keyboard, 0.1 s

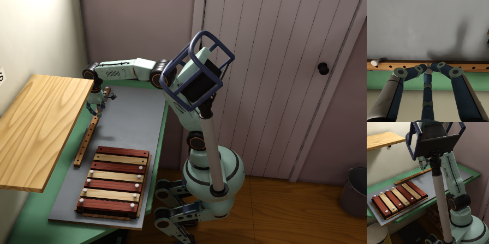R -361 1164 1384, 0 100 1, -55 0 -84, 10, tips 0 -11 146, 13 7 147, -12 6 146. Base. Camera 1262, 4 65 76, 100 -6 0

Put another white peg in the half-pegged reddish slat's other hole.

> d6 r1 s21 x10
